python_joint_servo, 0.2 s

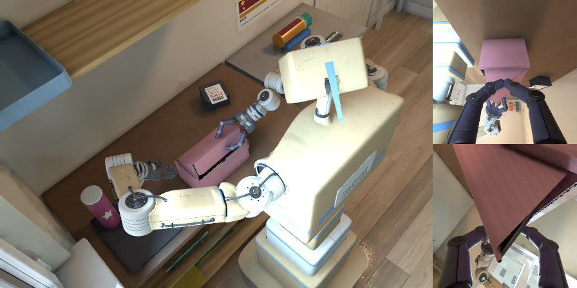R joints 81 22 -97 115 -24 -27 -34, 375 81 173, 30 79 -54, -88 0 -47, 40, tips 0 -29 145, 0 28 146. L joints 113 60 -122 88 -51 47 -50, 413 307 188, 0 -67 -74, 100 0 0, 0, tips 0 5 146, 0 -7 147. Torso joints 465. Base. Camera -313 601 1259, 51 -36 -79, -69 -72 -12
right.servo_j([1.409, 0.386, -1.687, 2.011, -0.426, -0.477, -0.592])
right.gripper.move(0.040)
right.move_thumb(0.000, -0.029, 0.145)
right.move_index(0.000, 0.028, 0.146)
left.servo_j([1.971, 1.049, -2.123, 1.540, -0.892, 0.816, -0.876])
left.gripper.move(0.000)
left.move_thumb(0.000, 0.005, 0.146)
left.move_index(0.000, -0.007, 0.147)
torso.move(0.465)
base.move(0.000, 0.000, 0.000)

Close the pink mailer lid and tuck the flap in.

right.servo_j([1.377, 0.387, -1.701, 2.014, -0.410, -0.488, -0.611])
right.gripper.move(0.021)
right.move_thumb(0.000, -0.019, 0.143)
right.move_index(0.000, 0.015, 0.143)
left.servo_j([1.968, 1.050, -2.120, 1.542, -0.889, 0.813, -0.874])
left.move_thumb(0.000, 0.001, 0.145)
left.move_index(0.000, -0.001, 0.144)
